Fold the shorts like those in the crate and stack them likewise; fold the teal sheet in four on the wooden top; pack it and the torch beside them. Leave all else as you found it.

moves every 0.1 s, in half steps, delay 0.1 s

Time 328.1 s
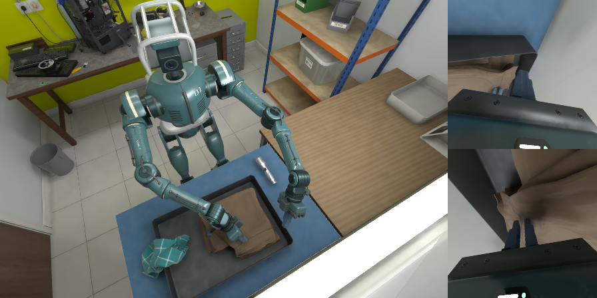C557 R509735289551581472462550578011e414680339 L550724299483579441538450422000e544677405

hold
hold
hold
hold
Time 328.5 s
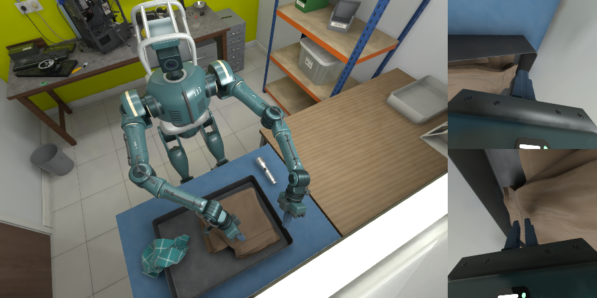C557 R507730290551581472462550578011e412678338 L550724299483579441538450422000e544677405

hold
R500492500e500488500 L500492500e500490500
R500478500e500474500 L500478500e500476500
R500460500e500460500 L500460500e500462500
R500450500e500454500 L500450500e500454500
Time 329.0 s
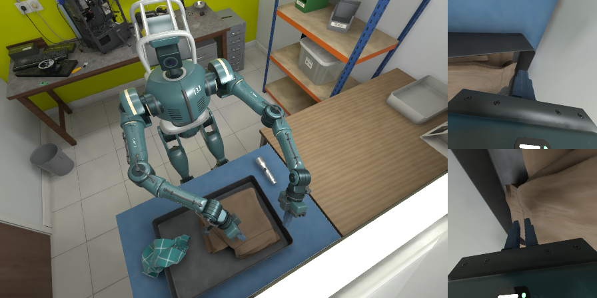C557 R508727290551581472462550578011e412675338 L550721299483579441538450422000e544675405

R500446500e498450499 L500446500e502450499
R500456500e498460499 L500456500e500458500
R500464500e500466500 L500462500e500464500
R500464500e500464500 L498466501e500464500
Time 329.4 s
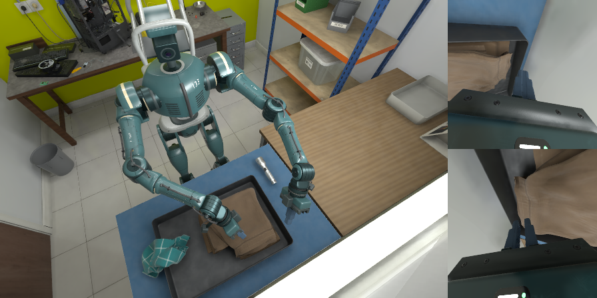C557 R507717290551581472462550578011e412666338 L550710299483579441538450422000e544665405

R500462500e500460500 L500464500e500462500
R500464500e500464500 L500464500e500464500
R500468500e500466500 L500466500e500466500
R500472500e501466502 L500470500e498468501
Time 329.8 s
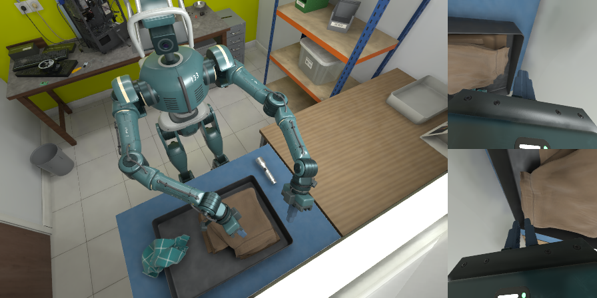C557 R508709290551581472462550578011e412658338 L550702299483579441538450422000e544657405

R500482500e501474502 L500482500e498474499
hold
hold
hold
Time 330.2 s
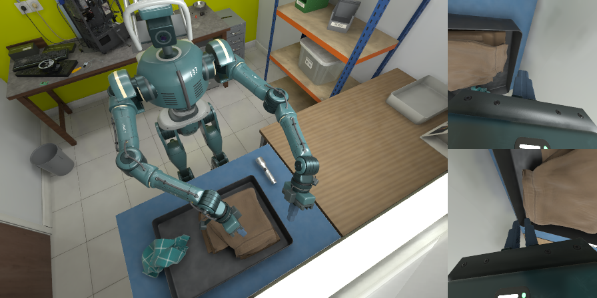C557 R507706290551581472462550578011e412652338 L550699299483579441538450422000e544652405

hold
hold
R481512520504502507505 L478518527510498497510
R460526542511502516511 L455536554519496495515
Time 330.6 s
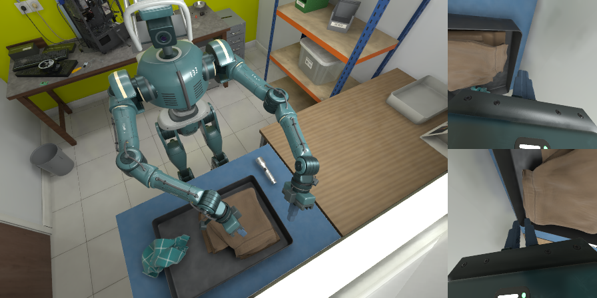C557 R507706290551582472462550578012e412653338 L549699299483579442538451422000e544652405

R450532551512504520500 L444546567523496494500
R450532551511504518505 L445546565523496494512
R449534549514504519500 L445548565526496495500
R449532549514504519506e480496495 L445544565526496495507
